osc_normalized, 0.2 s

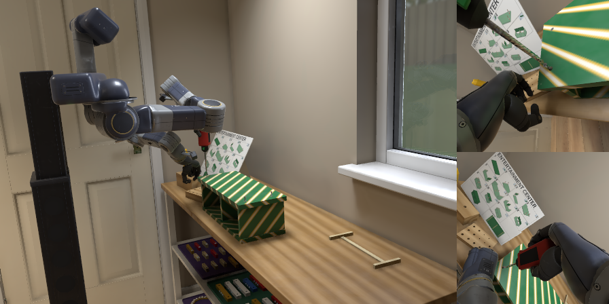R 459 167 1089, 12 -3 -99, 90 43 9, 34, tips -3 21 122, 22 66 125, 6 75 126, -12 80 122, -27 68 109. L 415 214 874, -4 18 -98, -86 -50 -6, 8, tips 18 -30 107, 18 -64 108, 6 -43 74, -10 -40 66, -22 -39 59. Base. Camera -62 -1394 1330, 37 91 -20, 92 -39 -6

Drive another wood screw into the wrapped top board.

[0.000, 0.013, -0.010, 0.000, 0.000, 0.000, 0.59, 0.000, -0.007, 0.006, 0.000, 0.007, 0.006, 0.006, 0.006, 0.006, 0.000, 0.000, 0.000, 0.000, 0.000, 0.000, 0.000, 0.000, 0.000, 0.000, 0.000, 0.000, 0.83, 0.000, 0.000, 0.000, 0.000, 0.000, 0.000, 0.000, 0.000, 0.000, 0.000, 0.000, 0.000, 0.000, 0.000, 0.000, 0.000, 0.000, 0.000]
